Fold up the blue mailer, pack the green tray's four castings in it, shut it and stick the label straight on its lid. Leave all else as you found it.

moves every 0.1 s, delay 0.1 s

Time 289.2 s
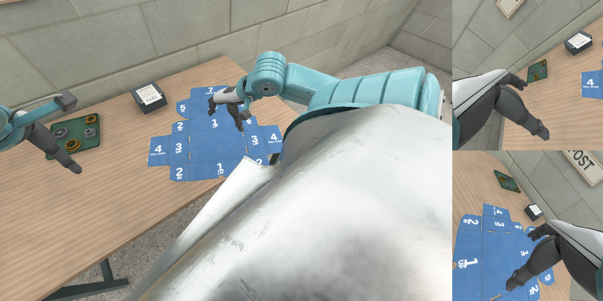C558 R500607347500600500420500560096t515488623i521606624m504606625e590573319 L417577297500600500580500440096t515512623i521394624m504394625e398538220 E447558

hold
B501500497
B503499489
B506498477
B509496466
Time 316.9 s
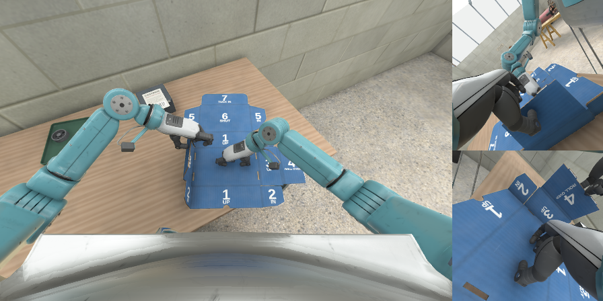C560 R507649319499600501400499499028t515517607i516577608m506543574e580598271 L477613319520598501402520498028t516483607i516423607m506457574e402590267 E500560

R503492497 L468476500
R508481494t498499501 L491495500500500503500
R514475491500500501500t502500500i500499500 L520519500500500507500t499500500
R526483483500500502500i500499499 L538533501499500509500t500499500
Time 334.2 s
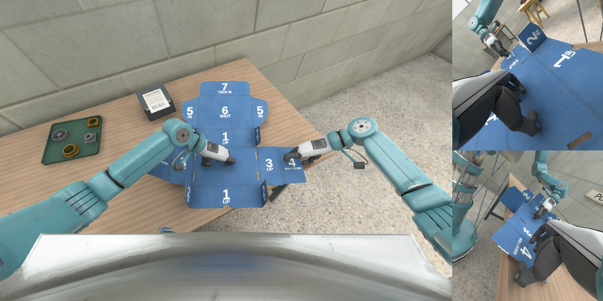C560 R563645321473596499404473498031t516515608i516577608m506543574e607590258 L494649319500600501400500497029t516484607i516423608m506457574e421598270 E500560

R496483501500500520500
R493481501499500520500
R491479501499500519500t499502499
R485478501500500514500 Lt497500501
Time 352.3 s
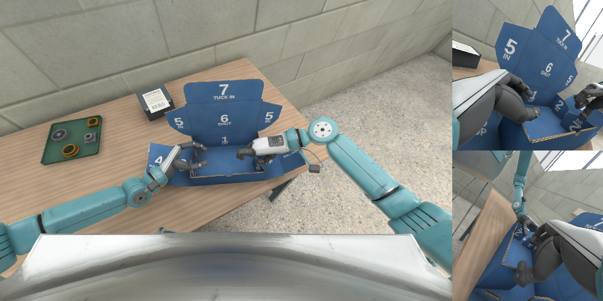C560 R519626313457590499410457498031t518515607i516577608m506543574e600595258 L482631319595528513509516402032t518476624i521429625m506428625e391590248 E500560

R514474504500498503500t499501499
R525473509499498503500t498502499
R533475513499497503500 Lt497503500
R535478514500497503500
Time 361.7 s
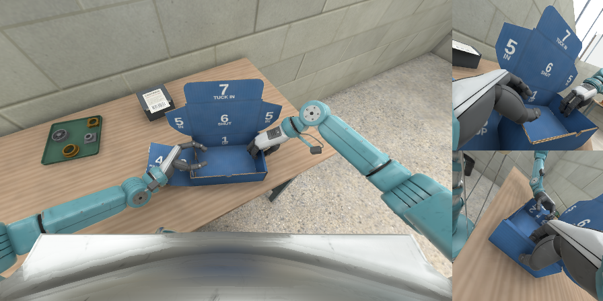C560 R530638324497600499400497491010t516536623i521560624m504561623e596589274 L482631319595528513509515402034t518476624i521428625m506427625e391590248 E500560

R498504501501500486500t503526488i499484494m500493498
R500503501500500493500
hold
R502504501500500499500
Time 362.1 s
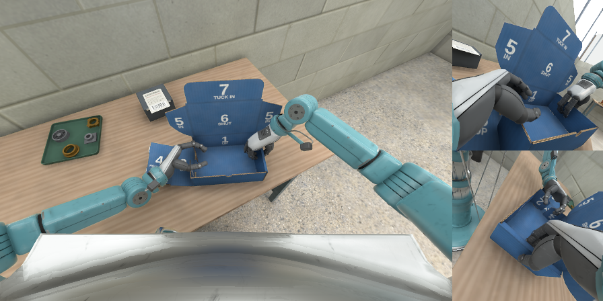C560 R530638324513599501401513491010t516534624i521559623m504560623e594588277 L482631319595528513509515402033t518476624i521428625m506427625e391590248 E500560

hold
Rt503528487i499486495m501495499
R503502501499500504500
R504501501499500512500
R505501501498500517500
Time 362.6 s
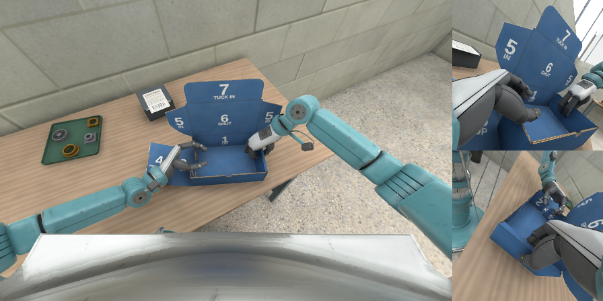C560 R530638324505600500401505491010t516535623i521560624m505560624e595588275 L482631319595528513509515402033t518476624i521428625m506427625e391590248 E500560

R504501501498500517500
R503501501499500516500i499484494m500493497
R503501501499500515500
R502501501499500512500t503526489i498482493m500491497
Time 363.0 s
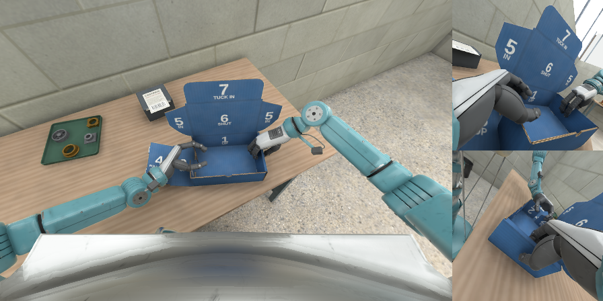C560 R531638324482598498402482491006t516539622i522559624m504560624e598591270 L482631319595528513509515402033t518476624i521428625m506427625e391590248 E500560

R500501501499500509500
R499500501499500506500
hold
Rt503523489i501482492m500492496
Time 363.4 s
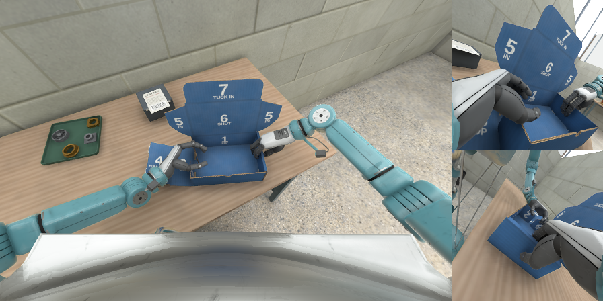C560 R531638324473596497404473492004t515540622i519559624m504559624e597591268 L482631319595528513509515402033t518476624i521428625m506427625e391590248 E500560

R497499501500500499500
R496499501501500494500
R495499500501500489500
R495499500501500484500i498483492
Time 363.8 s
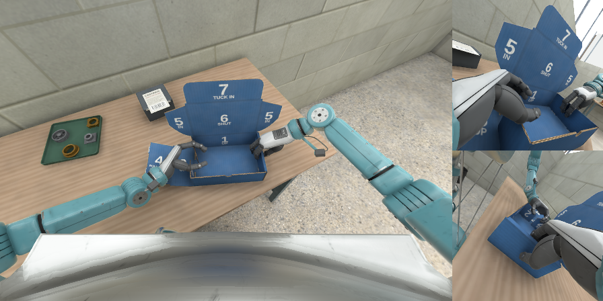C560 R531638324481598498402481492004t516540622i523558624m504559624e598591269 L482631319595528513509515402033t518476624i521428625m506427625e391590248 E500560

R494500500501500482500
R494501499502500481500
R495502499502500481500i497485493
R496503500501500485500
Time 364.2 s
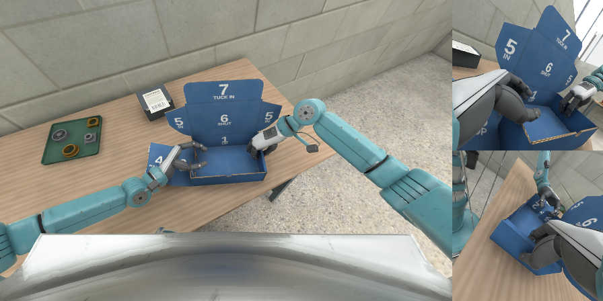C560 R530638324507600501401507492004t516538623i522557623m504557623e595588275 L482631319595528513509515402033t518476624i521428625m506427625e391590248 E500560

hold
Rt503526488i499486495m501495499
hold
hold
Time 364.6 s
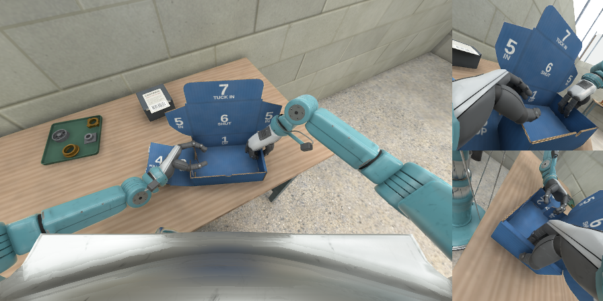C560 R530638324513599501401513492004t516538623i521556624m504557623e594588276 L482631319595528513509515402033t518476624i521428625m506427625e391590248 E500560

hold
Rt503525489m500495498
Rt501513496i499494498m500498499
R499504500t500500499i500501500m500501500
R500506500t500499500
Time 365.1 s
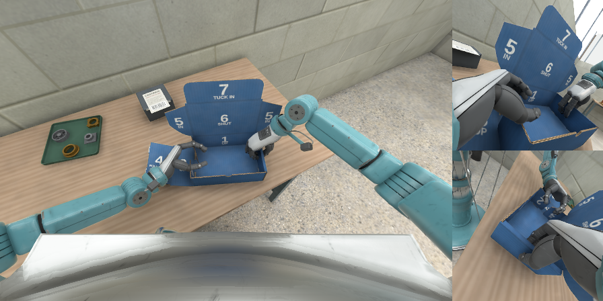C560 R530638324513599501401513492006t516536624i521557624m504557623e594588276 L482631319595528513509515402033t518476624i521428625m506427625e391590248 E500560

R500504501t500499499i500502500m500502500
R501493501500500502500t500499500i500502500m500503500
R503480501499500505500t500498500i500503500m500504500
R504471501499500507500t500490501i500511501m500510501
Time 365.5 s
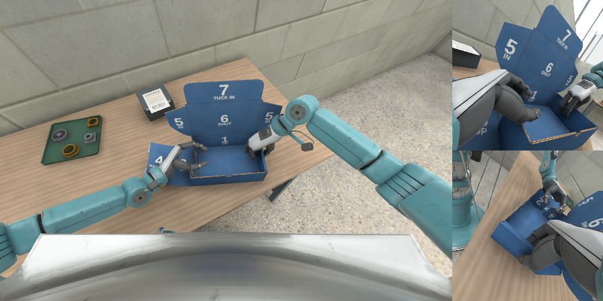C560 R531635324510599501401510492011t515534623i522560624m504561624e596587276 L482631319595528513509515402033t518476624i521428625m506428625e391590248 E500560

R505469502499500508500t500484501i500520501m500515502
R509475502499500507500t500481501i500521501m500517502
R514483501500500505500t500483500i500516500m500516500
R517492500i500507500m500510500
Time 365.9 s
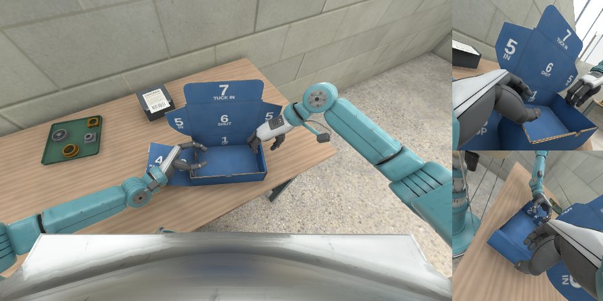C560 R533625324501600500400501492046t515518624i522580625m504577626e599585275 L482631319595528513509515402033t518476624i521428625m506428625e391590248 E500560

R518500501
R512506501
R505510501
R501512501
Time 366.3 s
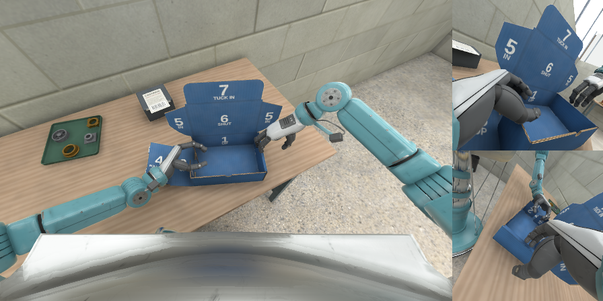C560 R539625324500600500400500492060t515510624i522584625m504584625e604584273 L482631319595528513509515402033t518476624i521428625m506428625e391590248 E500560

R502514501
R503517500
R503520500i499500500m499502502
R504519500m499502503 Lt497503500
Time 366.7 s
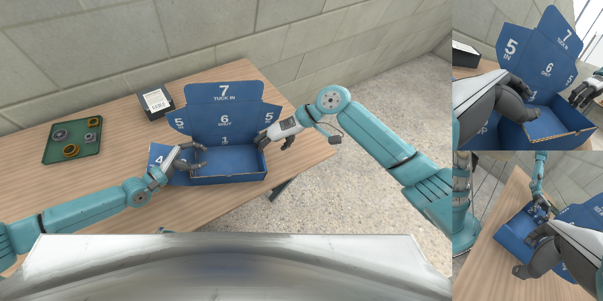C560 R539627325496600502400496491059t515510624i521584625m505583622e604585272 L482631319595528513509515402033t518476624i521428625m506428625e391590249 E500560

R504518500498500496500m498502504
hold
Rm498502505
R504516500m498503505 L499508500
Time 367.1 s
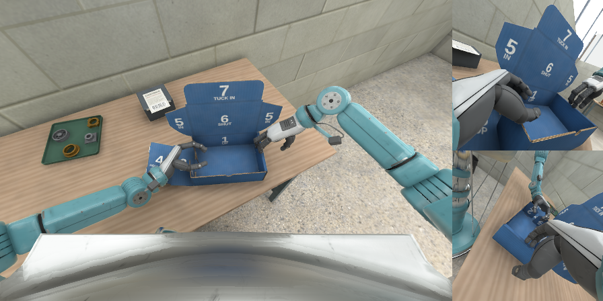C560 R539627325495600501401495491059t515509624i521584625m504583622e604585272 L482631319595528513509515402033t518476624i521428625m506428625e391590249 E500560

R503507500m498503506 L498501500t497504501i500498501m499498501
R500499500m498504506 L496495500497501500500t497506501i500496501m499496501
R491495500499501493500 L496491501494502503500t498507500i500495500m499495500
R480493499500501493500m499504503 L497488502491504507500m499496500
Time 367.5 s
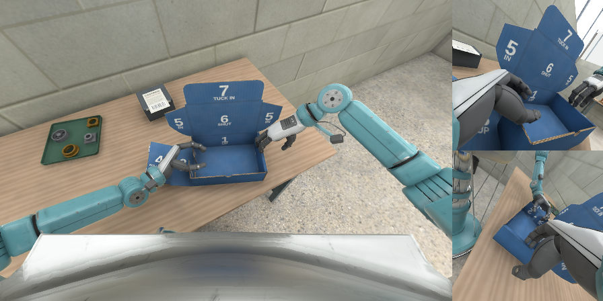C560 R538625324499600500400499491061t515509624i521584625m503585628e603584272 L481629318595531510507511401042t515481625i521424626m505424625e389588246 E500560

R470493498500500494500m501501499 L498486501489506510500
R469498497500500494500m501498497 L497485501488507511500
R478512498 L494487501489508511500
R490525500 L490488501492509511500
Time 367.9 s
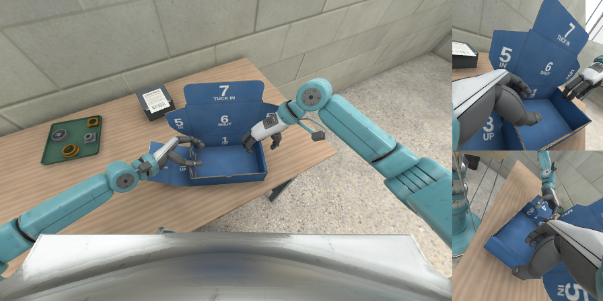C560 R527625323507600500401507491060t515509624i521584625m504585626e596585278 L479624318589545495497495400046t515484624i521423625m504422625e389589243 E500560

R497533500 L488491500501510509500
R499533500 L486495499509512507500
R500530499 L482497499513513505500
R501525500 L479497500514513505500
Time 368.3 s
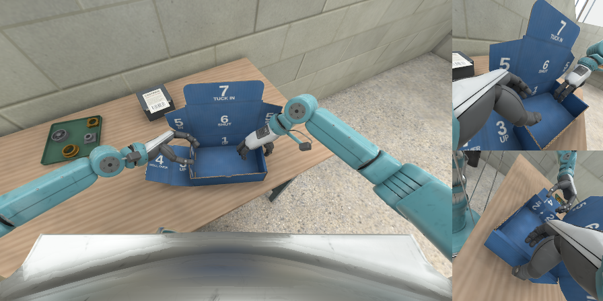C560 R526638323507600500401507491060t515509624i521584625m504585626e593589275 L473621317581556485481502402046t515484624i521423625m504422625e381579249 E500560

R501519499 L480497499514512505500
R500513500 L481497498514513505500
R500511500 L480497498514513505500
R500511500 L480496498514513505500
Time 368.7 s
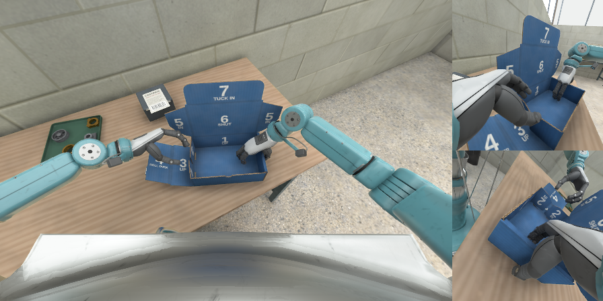C560 R526644323506600500401506491060t515509624i521584625m504584625e592590274 L465620317575564483465517408046t515484624i521423625m504422625e380577247 E500560

R501511500m500501500 L481497499514513505500
R502511500m500502501 L481498500513513505500
R503511499500500497500i500502501m500503501 L480498499513513505500
Ri500503501m500504501 L480497499514513505500
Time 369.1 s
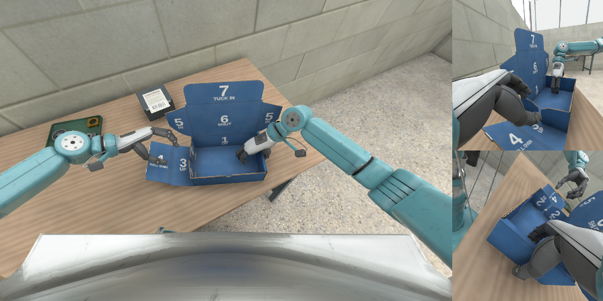C560 R526644324504600500400504491058t515509624i521582625m504582625e592591274 L456619316567572484447531421046t515484624i521423625m504422625e380578244 E500560

Rm500505501 L480497499514513505500
Ri500504501 L480497499513513506500
R502511499m500505501 L480497498513513506500
L481497498513513505500
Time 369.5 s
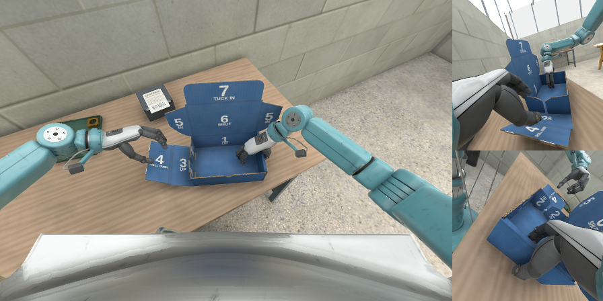C560 R526644324504600500400504491059t515509624i521583625m504583625e592591274 L446618315557581488429541443046t515484624i521423625m504422625e378576244 E500560

R502511499i500505500 L480498499513513505500
Rm499505501 L480498499513513505500
L480497499513513505500
L480497498513513505500
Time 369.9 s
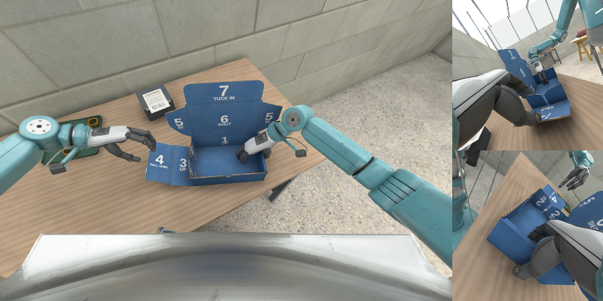C560 R526644324504600501400504491059t515509624i521583625m504584625e592591274 L437617314549587495417545466046t515484624i521423625m504422625e377575244 E500560

Ri499506500 L481498499513512505500
L483498499511511505500
Ri499506501 L487498499509509504500
L490499500506507503500
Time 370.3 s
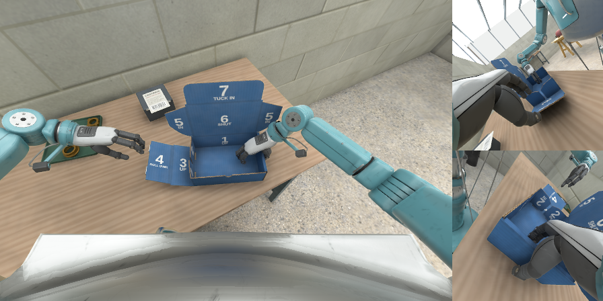C560 R526644324504600501400504491059t515509624i521583625m504584625e592591274 L431616314544590501411543486046t515484624i521423625m504422625e376573245 E500560

L494500500503504501500
Ri500507500 L498500501501501500500
Rm500504501 L500501501
hold
hold
